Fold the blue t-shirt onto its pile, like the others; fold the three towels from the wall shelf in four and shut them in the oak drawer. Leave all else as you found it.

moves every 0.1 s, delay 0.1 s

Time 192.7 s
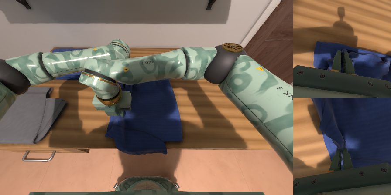C554 R474598299499600505600501499007e547540303 L477595361501583556600500499007e412547299 E500554

R502496499
hold
hold
L501499499
hold
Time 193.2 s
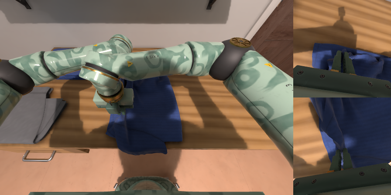C554 R476595298500600505600500499007e548538304 L478593361501583556600500499007e413548299 E500554

hold
hold
R509491500502500500500 L508492500
R518482500504500500500 L516484500
R522478499504500500500 L520480499499500501500
R521479499504500500500 L520479499
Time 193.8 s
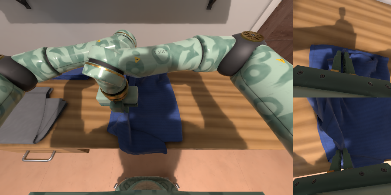C554 R481590299500600509600500499007e552536304 L483588361501583556600500499007e416546300 E500554

R520480500504500499500 L519480500499500500500
R521479500504500499500 L518481500499500500500
R521479499505500500500 L519480500499500500500
R521479499505500500500 L519480500499500500500
R520479500504500499500 L519480500499500500500
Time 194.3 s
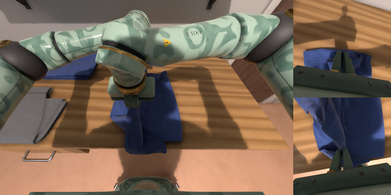C554 R492579299500598517600501499007e562527304 L494578362500584554600500499007e426540304 E500554

R520479500504500499500 L519481499499500500500
R521480499504500500500 L519480499
R520481499504500500500 L518482500499500500500
R512488500 L511488500
hold
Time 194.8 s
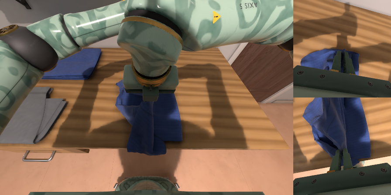C554 R503569299500597525600500499007e573518302 L503568362500585552600500499007e437533305 E500554

hold
hold
hold
R500499499
hold
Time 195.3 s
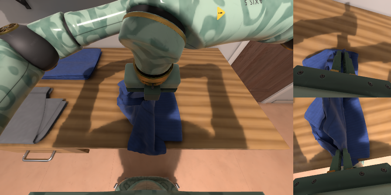C554 R503568299500597525600500499007e574518301 L503568362500585552600500499007e438532305 E500554

B500495500
B500485500
B501474500
B501464499
B501455499
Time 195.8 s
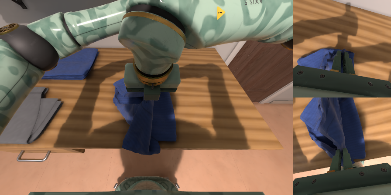C554 R503568299500597525600500499007e572517301 L504568362501585552600500499007e436532305 E500554

B501447500
B501442500
B501438499
B501437499
B501437499
